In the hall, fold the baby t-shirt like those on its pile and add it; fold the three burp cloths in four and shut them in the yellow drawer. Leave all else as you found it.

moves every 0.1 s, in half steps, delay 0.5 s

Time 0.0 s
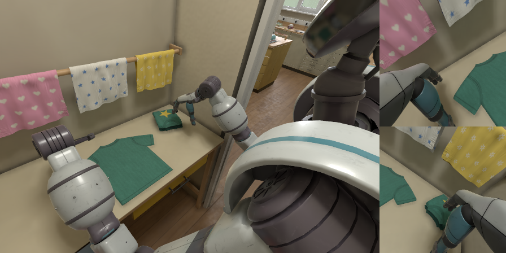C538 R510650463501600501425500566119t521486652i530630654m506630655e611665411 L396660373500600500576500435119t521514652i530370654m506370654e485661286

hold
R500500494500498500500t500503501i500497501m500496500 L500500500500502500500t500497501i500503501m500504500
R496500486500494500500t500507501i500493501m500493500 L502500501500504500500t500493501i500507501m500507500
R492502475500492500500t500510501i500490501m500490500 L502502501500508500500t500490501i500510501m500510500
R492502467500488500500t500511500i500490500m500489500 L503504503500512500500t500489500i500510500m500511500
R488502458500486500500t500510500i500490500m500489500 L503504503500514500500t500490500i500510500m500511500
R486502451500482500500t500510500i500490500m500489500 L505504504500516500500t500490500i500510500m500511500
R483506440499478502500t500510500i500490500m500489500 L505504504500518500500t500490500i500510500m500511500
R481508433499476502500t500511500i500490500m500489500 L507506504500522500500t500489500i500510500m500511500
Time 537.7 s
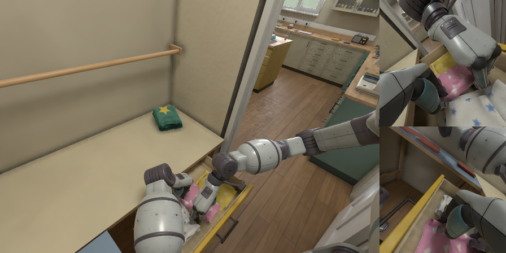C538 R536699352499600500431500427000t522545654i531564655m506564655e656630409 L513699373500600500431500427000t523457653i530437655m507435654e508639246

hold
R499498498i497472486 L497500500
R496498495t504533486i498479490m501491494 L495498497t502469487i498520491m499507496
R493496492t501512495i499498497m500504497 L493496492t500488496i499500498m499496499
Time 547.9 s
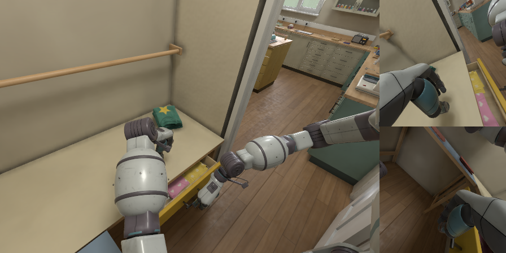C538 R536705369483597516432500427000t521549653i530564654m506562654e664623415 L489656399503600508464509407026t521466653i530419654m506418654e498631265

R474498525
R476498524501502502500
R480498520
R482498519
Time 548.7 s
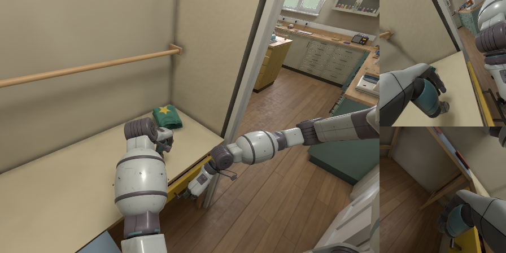C538 R526705379481597518432500427000t521549653i530564654m506562654e656622418 L489656399503600508464509407026t521466653i530419654m506418654e498631265

R494498505
hold
hold
R495498507
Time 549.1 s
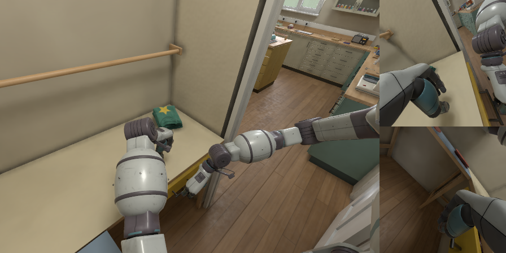C538 R524705380481597518432500427000t521549653i530564654m506562654e655622418 L489656399503600508464509407026t521466653i530419654m506418654e498631265

R492498509
R489498509
R488498511
R488498513
R486498515
R485498516
R486498515
R486498515
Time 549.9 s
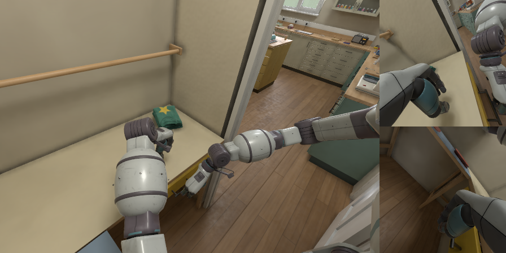C538 R523705381481597518432500427000t521549653i530564654m506562654e654622418 L489656399503600508464509407026t521466653i530419654m506418654e498631265

R486498512
R488498511
R489498509
hold
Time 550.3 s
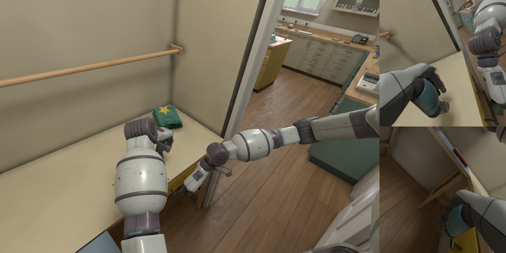C538 R522705383481597518432500427000t521549653i530564654m506562654e652622419 L489656399503600508464509407026t521466653i530419654m506418654e498631265

hold
hold
R498498504500502500500t500497501i500504501m499507502 L497500500500498500500t500504500i500496500m500497500
R503498500t500473504i500528505m499532506 L497498500t500507500i500492500m500493500
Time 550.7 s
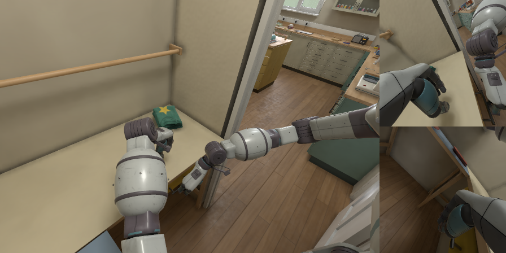C538 R520705384481597518432500427000t521549653i530564654m506562654e651622419 L489656399503600508464509407026t521466653i530419654m506418654e498631265

R508496493t499447502i501550503m499556504 Lt500510500i500490500m500490500
R512496487499502498500t501448499i500554498m500555500 L499496498t500511500i500489500m500489500
R520496483497500497500t501462495i500538494m501538495 L499494498500498500500t500511500i500489500m500489500
R524494482497500497500m501519495 L499490498t500511500i500489500m500489500
R525490480m500507498 L499488498500498500500t500511500i500489500m500489500
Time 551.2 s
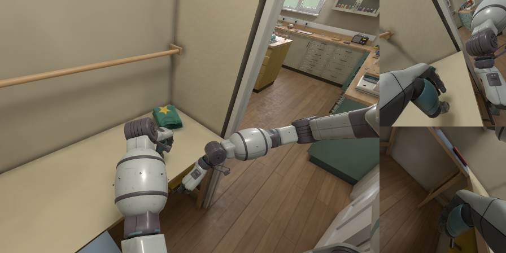C538 R520705384481597518432500427000t521548653i530567655m506565654e651622419 L489656399503600508464509407030t521467653i530417654m506417654e498631265

R525488480497500497500 L497488497500498500500t500512500i500489500m500489500
R522482483497502497500 L497488497500496500500t500512500i500489500m500489500
R519478489495504497500 L496488498t501512500i500489500m500489500
R519472491495506497500 L497488497500498500500t501511500i500489500m500489500
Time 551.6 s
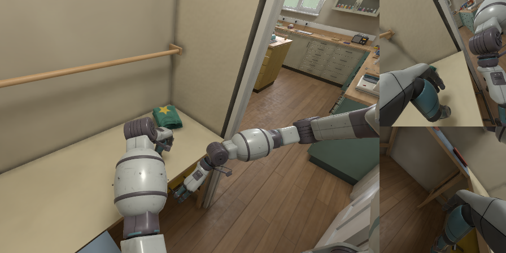C538 R523704381482597517432500427115t521491653i530626655m506627656e654621419 L488655398503600508465509407057t521480653i530403654m506403654e498631264

R519466494495506497500 L497488497500496500500t500511500i500490500m500489500
R520462496495506497500 L499488498t500510499i500494501m500489500
R521460500495508497500 L499488498500498500500t500510498i500492499m500490500
R520456504495508497500 L496486498503498500500i500493499
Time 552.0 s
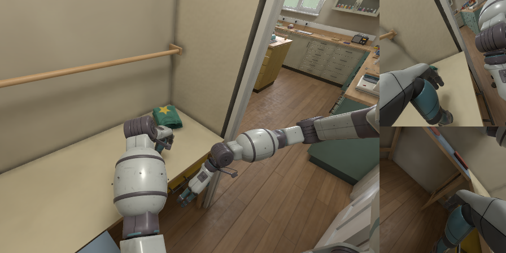C538 R529701377484597516431500428119t521486652i530630653m506631655e658621419 L488653398503600508467509406086t521495654i530389655m506389655e497631264

R518454505495506497500 L497486497502496499500
R515456505493506495500 L499488498500496500500t500501500
R514458504493506495500 L499488498
R514458507495508497500 L497488497500498500500
